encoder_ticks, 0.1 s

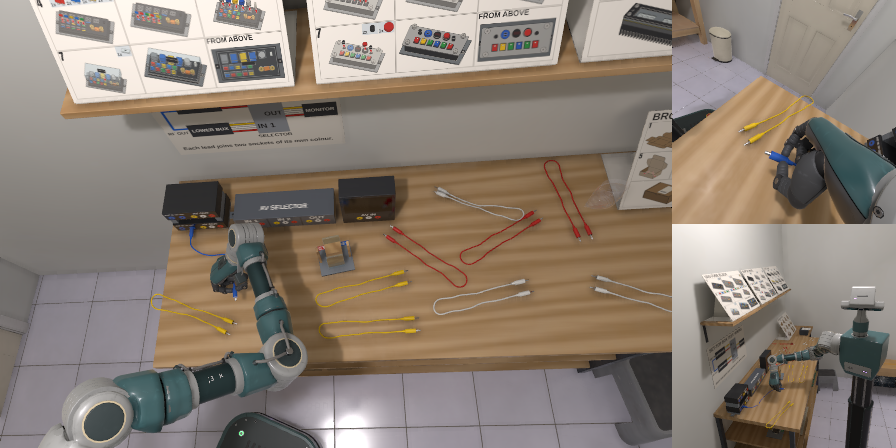R joints -46 32 58 91 88 -91 -70, 120 -502 75, -21 19 -96, 87 48 -9, 0, tips 18 34 106, 19 56 108, 6 44 64, -10 41 57, -21 41 52. Torso joints 856. Base. Camera -384 -316 1276, 24 -35 -91, -92 -37 -10
1529,2408,2707,3078,3044,1014,1251,0,18,34,106,19,56,108,6,44,64,-10,41,57,-21,41,52,856,0,0,2048

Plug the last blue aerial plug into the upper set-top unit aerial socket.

1533,2372,2739,3142,3005,1073,1436,0,19,40,103,20,49,105,6,44,63,-10,42,56,-21,41,51,856,0,0,2048
